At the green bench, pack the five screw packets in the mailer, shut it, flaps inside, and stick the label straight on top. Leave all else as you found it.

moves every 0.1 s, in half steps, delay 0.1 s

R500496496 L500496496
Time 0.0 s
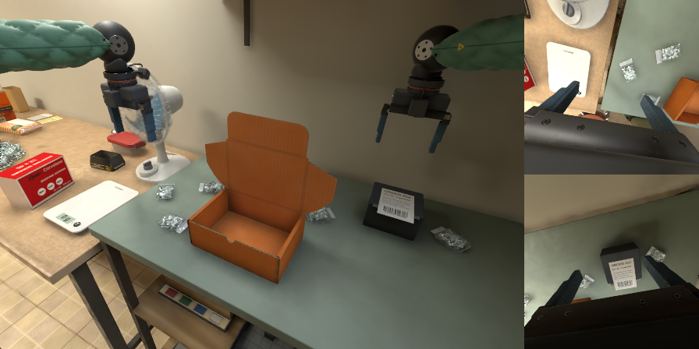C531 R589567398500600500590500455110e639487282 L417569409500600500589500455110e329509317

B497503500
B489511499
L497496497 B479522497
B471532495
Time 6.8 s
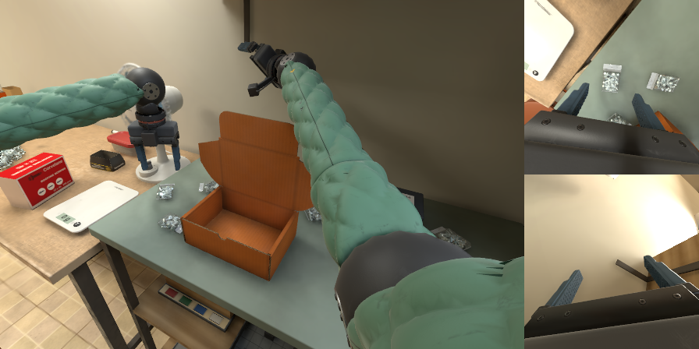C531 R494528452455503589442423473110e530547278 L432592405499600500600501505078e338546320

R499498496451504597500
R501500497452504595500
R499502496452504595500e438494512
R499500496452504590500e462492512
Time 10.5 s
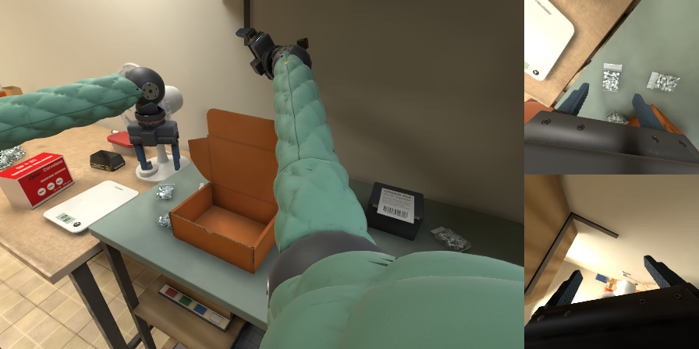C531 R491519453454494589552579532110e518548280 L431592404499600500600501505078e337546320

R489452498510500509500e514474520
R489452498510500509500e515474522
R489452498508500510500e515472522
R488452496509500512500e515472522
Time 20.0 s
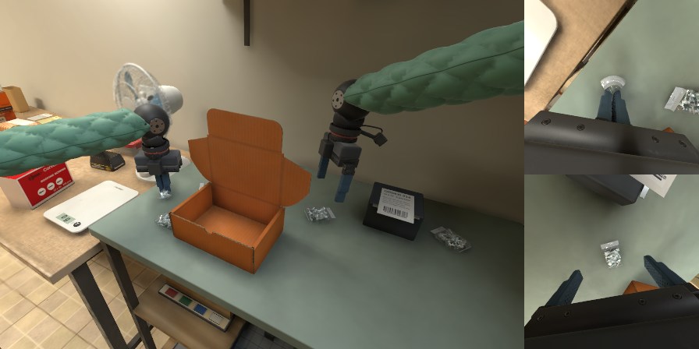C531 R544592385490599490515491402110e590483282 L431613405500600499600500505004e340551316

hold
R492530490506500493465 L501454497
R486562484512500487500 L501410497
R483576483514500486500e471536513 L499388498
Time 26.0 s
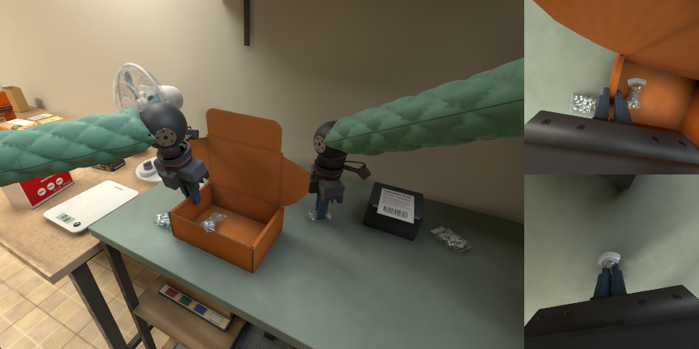C531 R540612382500600500515500401004e586492283 L460599379511597521589500455009e339552314

L532496482
L539496479
L539496479
L539496479500498500500
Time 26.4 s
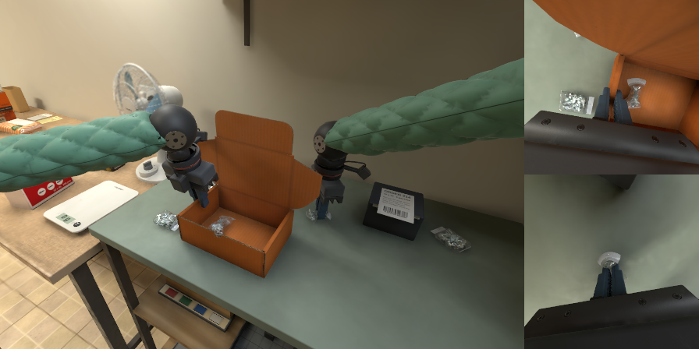C531 R540612382500600500515500401004e586492283 L466599376511597521589500455009e343554314

L534496481500498500525
L519496489
hold
hold
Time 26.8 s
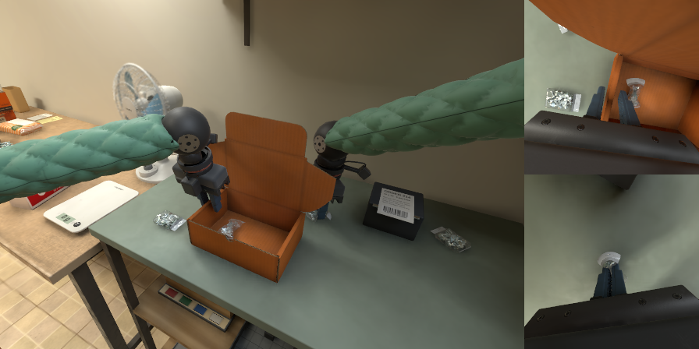C531 R540612382500600500515500401004e586492283 L472599373511597521590500455033e349557314

L499486496
L500452496
L492430495498500501540
L468444495493500503540
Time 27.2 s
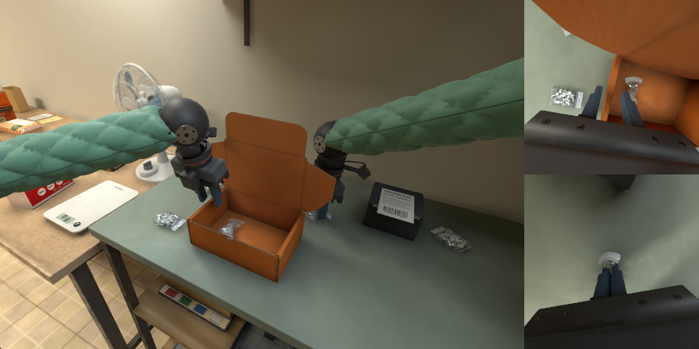C531 R541612382500600500515500401004e586492283 L471593373511597521589499455044e348556315

L443472496488500507540
L422498497483500511526
L413510496478502510500
L409516495478502510500
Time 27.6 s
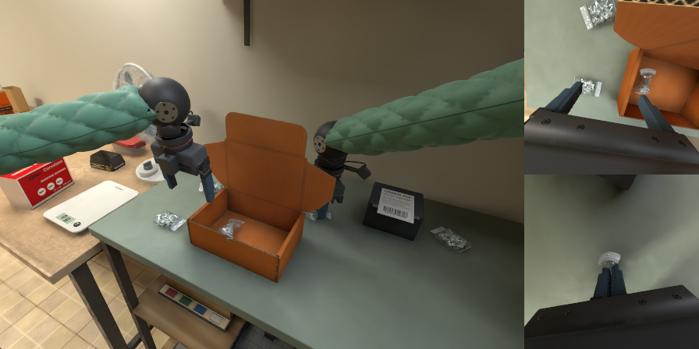C531 R541612382500600500515500401004e586492283 L458589372506599511589500455100e341551316

L418514496481500511500e461472504
L456506497
L489498498
L501496497498500501500
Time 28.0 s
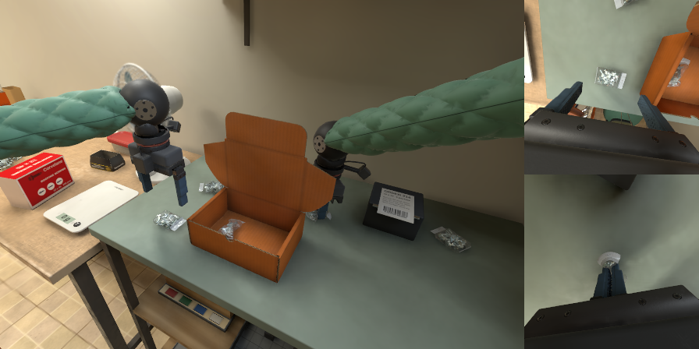C531 R540612382500600500515500401004e586492282 L445591372501600500589500455100e332546316

hold
hold
hold
hold
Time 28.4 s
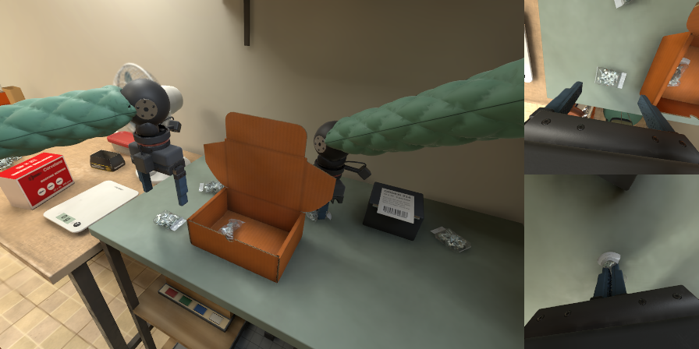C531 R541612382500600500515500401004e586492283 L445591372500600499589499455100e332546316

hold
hold
hold
R499452498e497482510 L499532498
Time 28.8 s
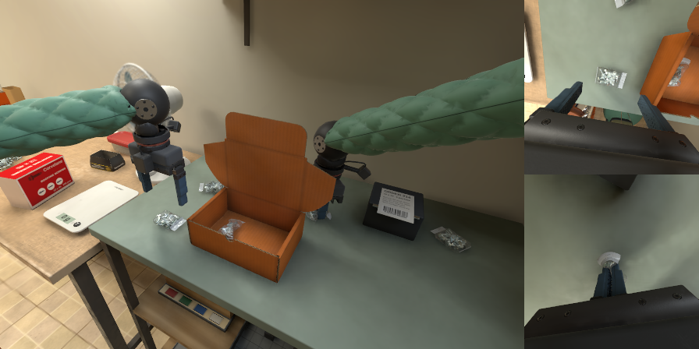C531 R541612382500600500515500401004e586492283 L445591372500600499589499455100e332546316

R501406497e515450505 L497566499
R507386497500498500500e522442501 L497576497
R514396493500496500500e523452494 L499568498502500499500
R534416489500492500500e525462487 L499558498
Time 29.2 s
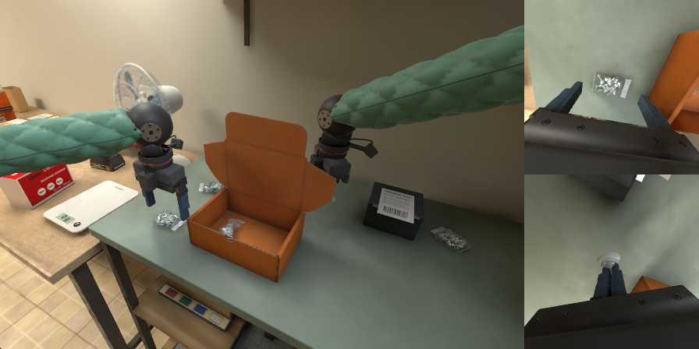C531 R541595382500600500516500401004e591482282 L444605372500600499589499455100e332548313

R560442484499488498500e525476482 L499544498503500501460
R584468479501484497500e532488471 L501522497503500501460
R597488475501480497500e534498464 L501506497500500500460
R603496466501478497500e537502461 L501498497500500500460
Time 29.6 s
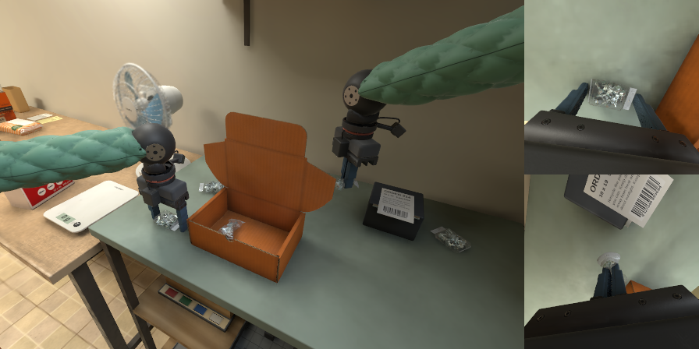C531 R558586378502600501528500404004e602473273 L444613372500600500589500455061e333551311

R589494463503478497500e535500461 L499496498500500500490
R550496450503478497500e531500463 L499496498500500500490
R512496436501478497500e526498467 L497496499500500500490
R473498422501478497500e523492470 L499496498500500500490
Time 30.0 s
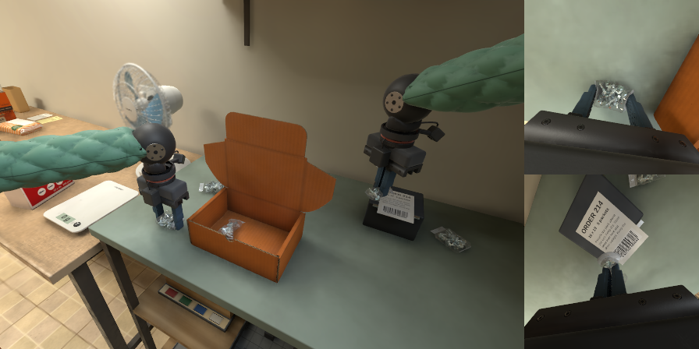C531 R570585370503600503541501409004e610471265 L444613372500600500589500455051e333551311

R451498414501478497500e520492473 L499498498500500500490
R441496409501478497500e517496477 L501496497502500499490
R436496408501478497500e514496480 L501496497502500499490
R435498407501478497500e510498486 L501498497500500500490
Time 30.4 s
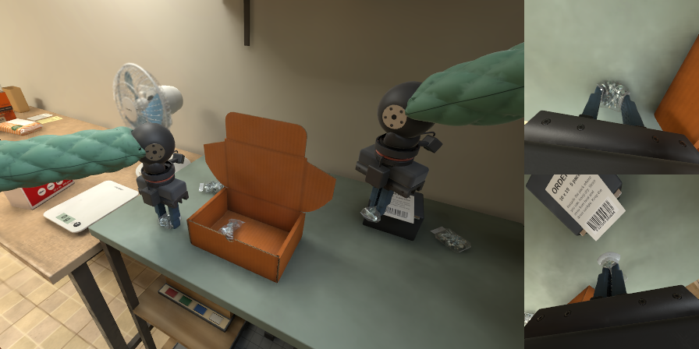C531 R559585352505600505556502417004e616467257 L444613372500600500589500455032e333551311

R434498414501478497500e505500492 L501498497500500500490
R430498432501478497500e496504506 L501498497500500500490
R426500457499478498500e482510526 L501498497500500500490
R416498493499478498500e467512549 L500498500500500500490
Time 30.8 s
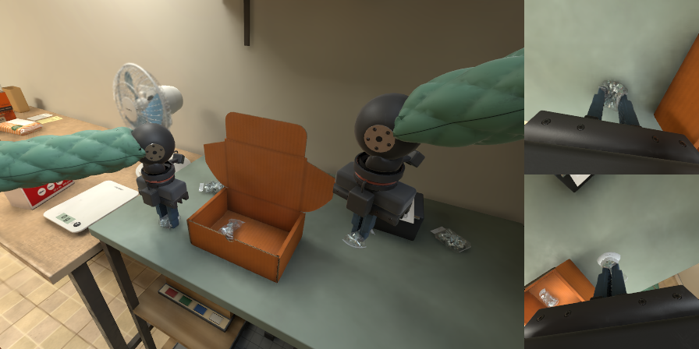C531 R545585336506599508569501427004e618466254 L444613372500600500589500455016e333551311

R407498520501478497500e449514570 L500498500500500500492
R404498540503478497500e441510577 L499498498500500500493
R402498547504476499500e432512581
R403496549502478499500e429516578 L501496497
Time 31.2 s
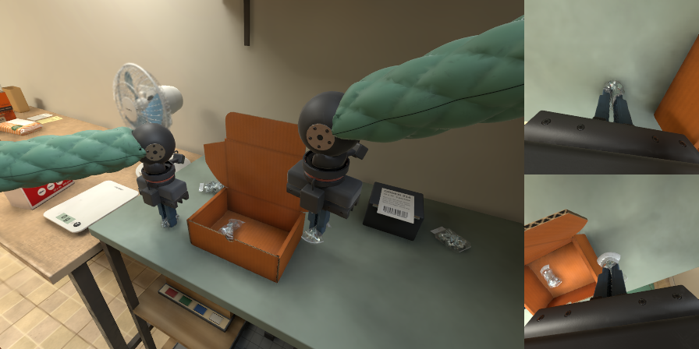C531 R525586342507599510580500440004e609467266 L444613372500600500589500455008e333551311

R406500546502478499500e427514574
R424518541503482497500
R449542534503488497500
R478572521502494499500
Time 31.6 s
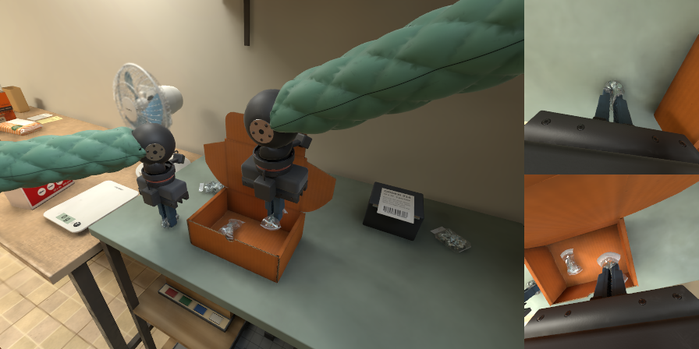C531 R507589352507599511588499452004e594470281 L444613372500600500589500455008e333551311

R499594513e465570515
R507590506e471564509
R505570502e476552505
R503538497e482534504
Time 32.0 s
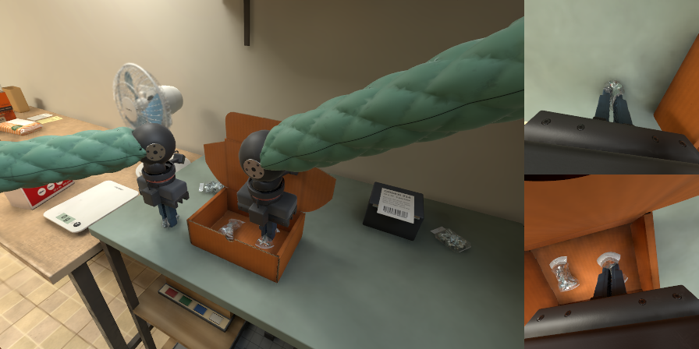C531 R506607355507599512588499453004e587482285 L444613372500600500589500455008e334551311

R501512497
hold
hold
hold
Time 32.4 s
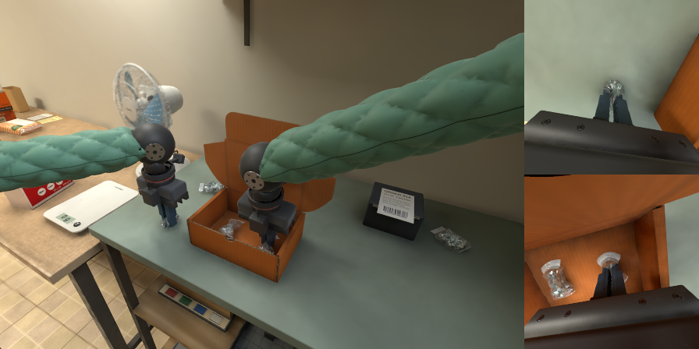C531 R506610355507599512589499453004e586485285 L444613372500600500589500455008e333551311

hold
hold
hold
R501496497500500500527
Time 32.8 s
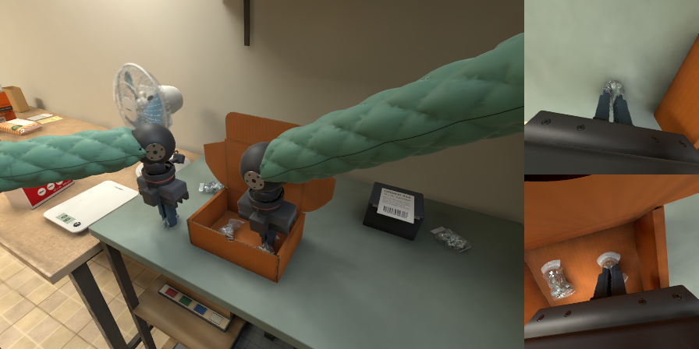C531 R506611355507599512588499453004e586485285 L444613372500600500589500455008e333551311

hold
hold
hold
L501492497
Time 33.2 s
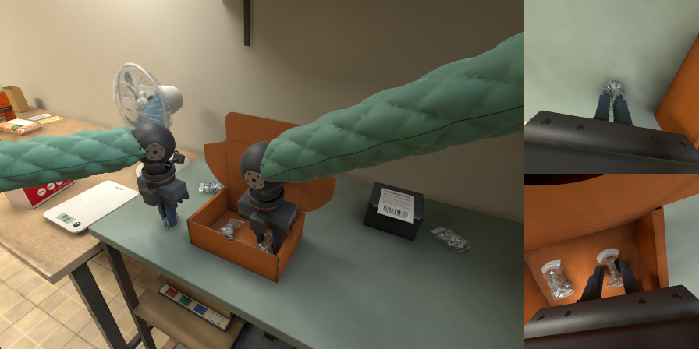C531 R506610355507599512588499453031e586485285 L444613372500600500589500455008e333551311

L501456497
R500492496 L501412497
R497458493 L503392497
R496418489e516456498 L512396493502500499500
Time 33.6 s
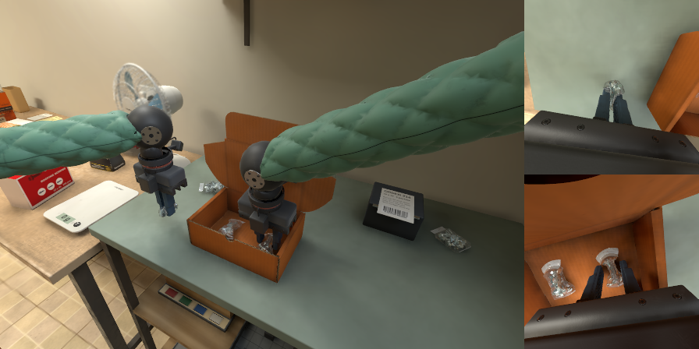C531 R506607355507599512588499453031e587483285 L444598372500600500589500455008e332547314

R500400483500498500500e522440496 L534418487504500499500
R511404479498494501540e526440490 L557442481507500497500
R530430472496490501540e533456479 L582470474509500497500
R551448464494486500540e538462471 L601484469512500493500
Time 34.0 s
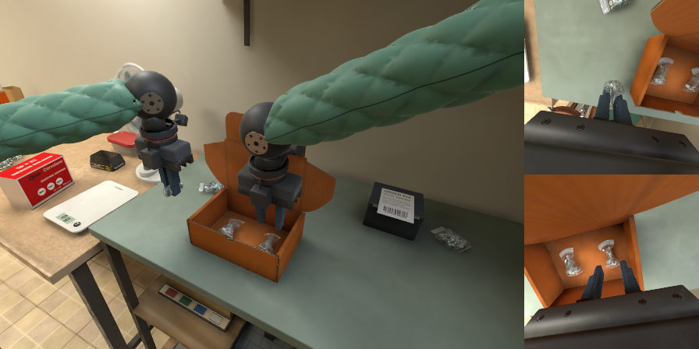C531 R507590352506599512590499456031e592473283 L453586370502600504589500455008e336547317

R571474455491482499540e547470459 L609496466514502493500
R584486452491478499528e550478451 L607496467514502493500
R593496446489474500500e551482447 L611496465514500493500
R595496446489474500500e551482443 L607498467514500493500
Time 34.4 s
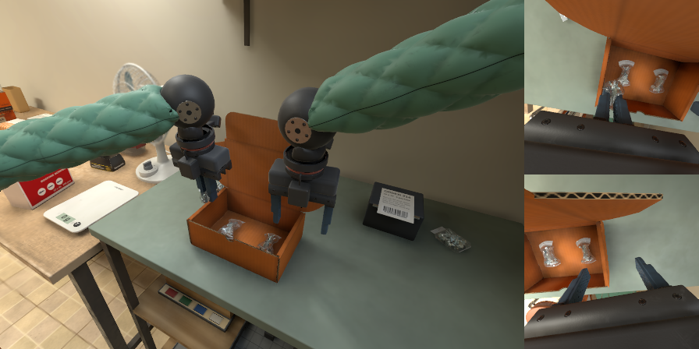C531 R522585343505600507595497470081e603465273 L476586363507599514589500454008e352555318

R595496452489474500500e543486448 L591516475512502493500
R597500462489474500500e538486452 L568542483509502495500
R594500484489474500500 L540570498
R594504499489474498500 L518592508
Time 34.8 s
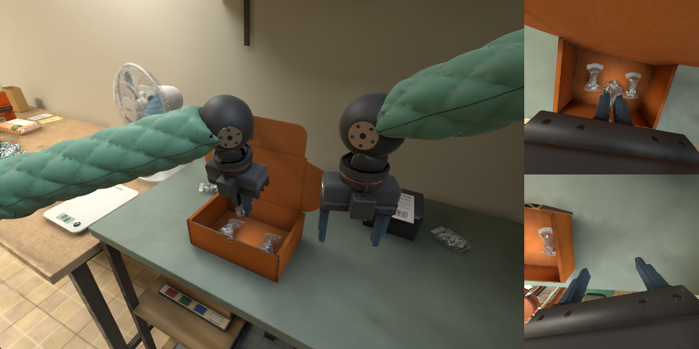C531 R543586334504600500599496489081e613460261 L493592359511597521589500453008e366561317

R593502521490474497500 L503590509
R596504535491474499500e501508497 L500578504
R596504541489474500500e496508506 L498542501
R594504540489474498500e492514512 L497512499
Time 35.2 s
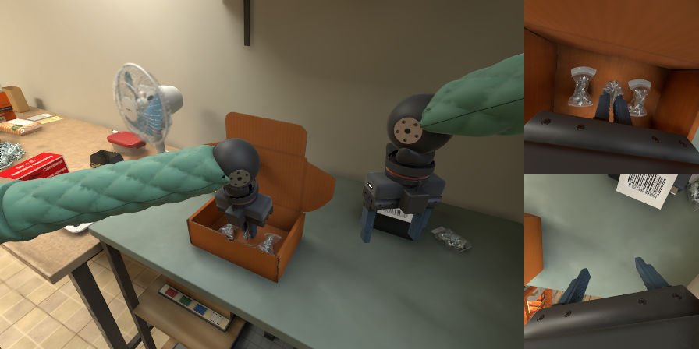C531 R566587340506600493599495511081e617459256 L495610361511597521588500453008e368565312

R594506540490474497500e487520518 Le507498506
R597502543491474499500e484520521
R596504541491474499500
R598506540490474497500
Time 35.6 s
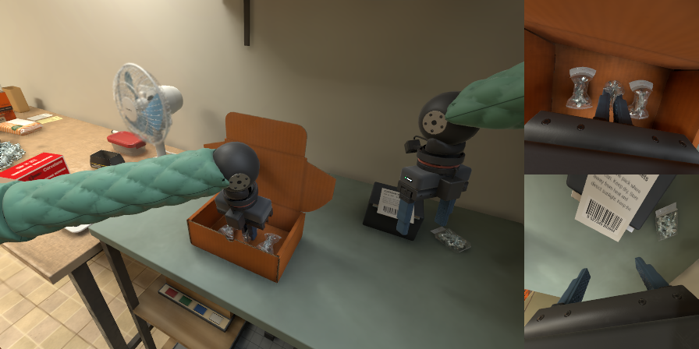C531 R584588348507599487596496528081e616460257 L495610361511597521588500453008e368564312

R598506540490474497500
R596506541491474499500e471538536
R594506540491474499500e465538543
R592502541490474497500e460546547
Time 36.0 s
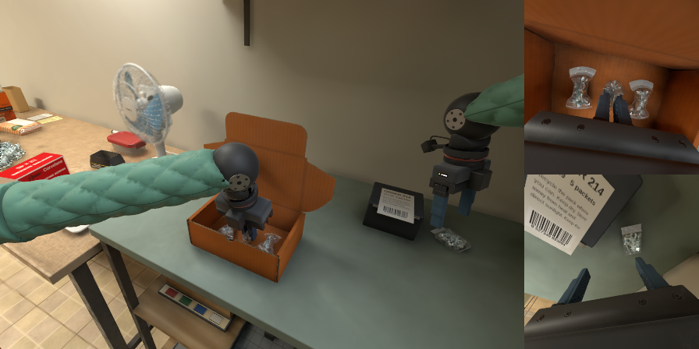C531 R605591357511598482589499546081e613465261 L495611361511597521588500453008e368564312

R558498525495484498500e468538535
R520498508499494498500e479524523
hold
hold
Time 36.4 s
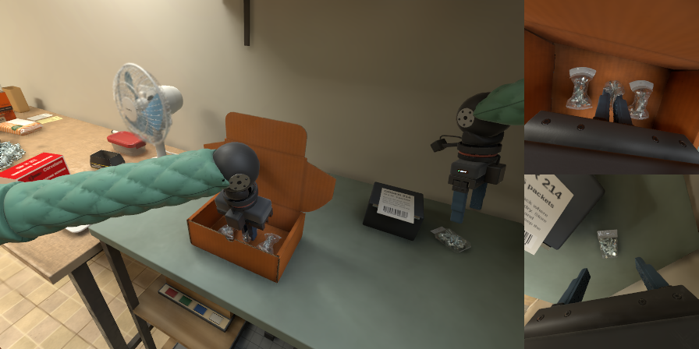C531 R616591362513597479584500555081e610469265 L495610361511597521588500453008e368565312

hold
hold
R497500499
R496500501 L498498501
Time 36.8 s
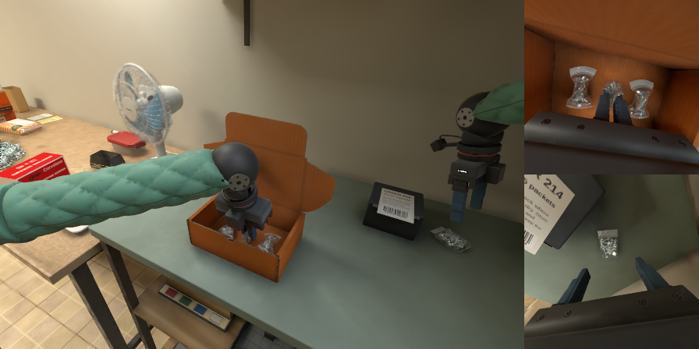C531 R616591362513597480584500555081e610469265 L495610361511597521588500453008e368565312

hold
L497498499
hold
hold
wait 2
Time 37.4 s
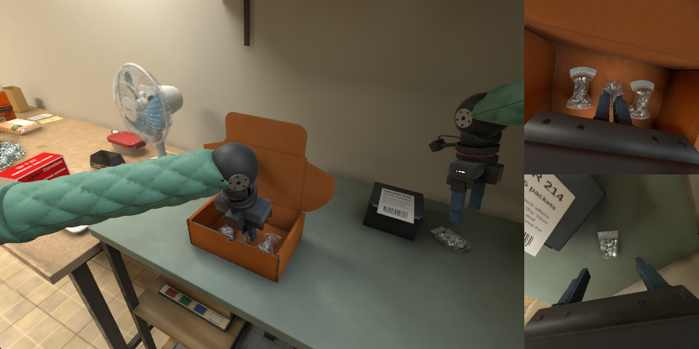C531 R616592362513597480584500555081e609469265 L495611361511597521588500453008e367565312

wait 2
R497528499 L499496498502500499522
R496560500
R495574498e459572532
R499564498e460564530 L497490499
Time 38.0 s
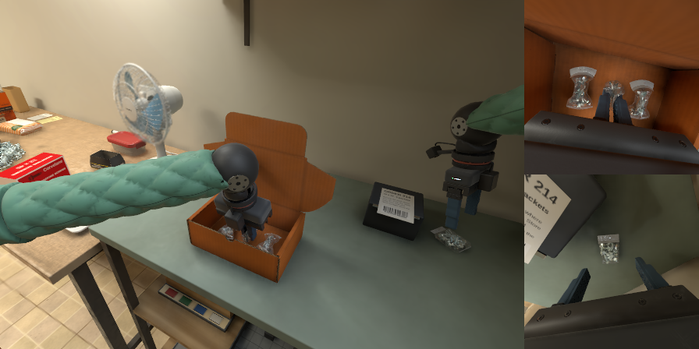C531 R615598363513597480584500555081e607474267 L495610361512597522588500453012e367565312

R497554497e463560527 L496454495
R497542497500500500460 L493414492
R499518498502500499460 L487400494
R499504498502500499460 L477408502500504500540
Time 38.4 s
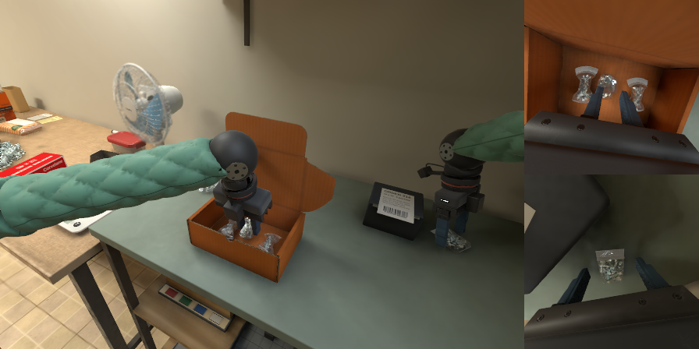C531 R615611363513597479584500555081e603483270 L494602360512597522588500453030e367564314

R499496496500500500460 L460428513498510501540
R497496497500500500460 L441450524498514501540
R497496499500500500490 L420474538500518500540
R497496499499500498490 L410490544500522500520e419450517
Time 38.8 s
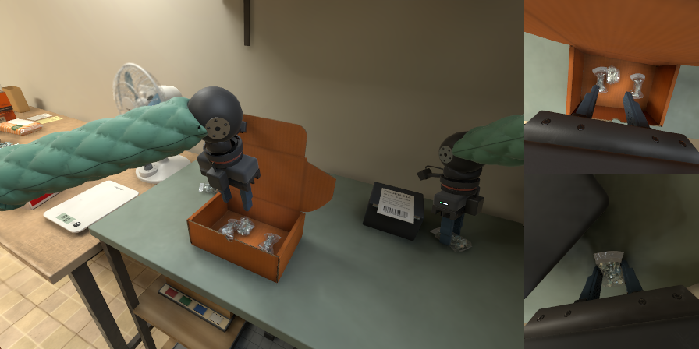C531 R615612363513597480584500555024e603484270 L487586363513597520585500448055e360558319

R497496499499500498495 L404498546500522500500e416446514
L403498549500522500500
L404498546500524500500
L407496547500524500500
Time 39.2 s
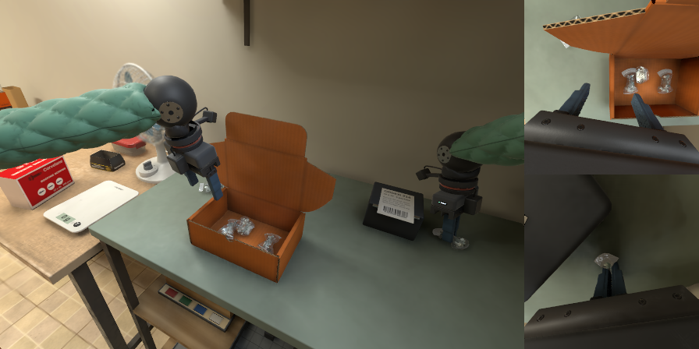C531 R615612363514597479584500554004e602484270 L467586373516597518576500435075e339547320

L409498547500522500500
L411498548501522502500
L435500550500524500500
L464502554500524500500
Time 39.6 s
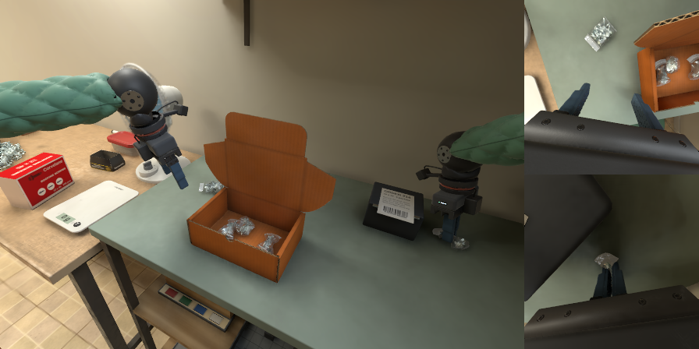C531 R615612363514597479584500554004e602484270 L447586384519597515563500423075e322534320

L503506559500524500500
L538510563500524500500
L565512566502522499500
L576512566503522501500
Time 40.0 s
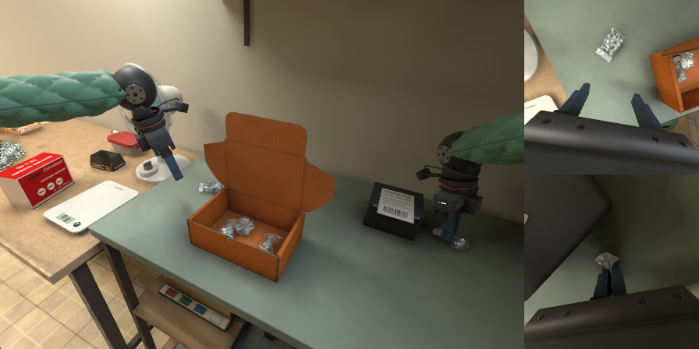C531 R615612363514597479584500554004e602484270 L448588398522597510547499411075e330533327

R500496496 L581514568503524501500
L575512564500522500500
L547506540500514500500
L517498511
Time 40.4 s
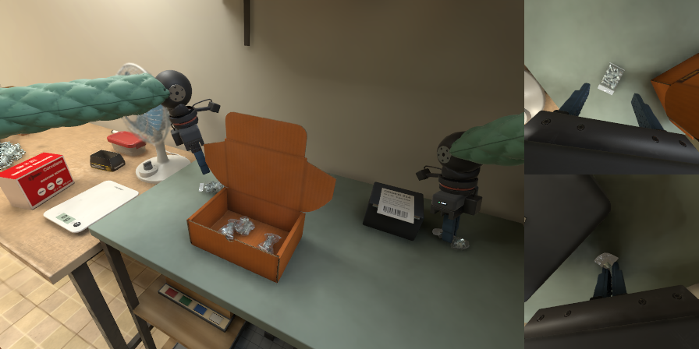C531 R615612363514597479584500555004e602484270 L462592412523597507533499406075e345536334

hold
hold
hold
hold
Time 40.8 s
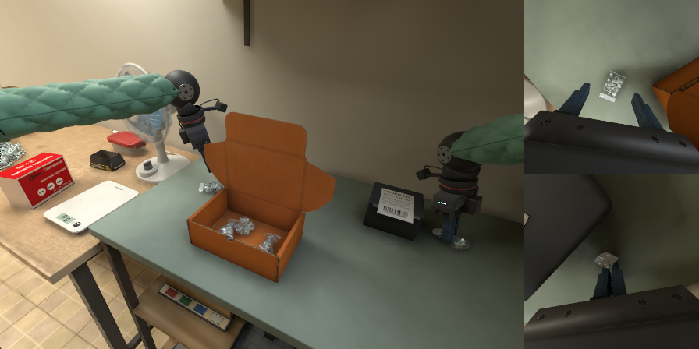C531 R615612363514597479584500554004e603483270 L464592413523597507531499405075e347536335

R503498497
L503496497
hold
hold
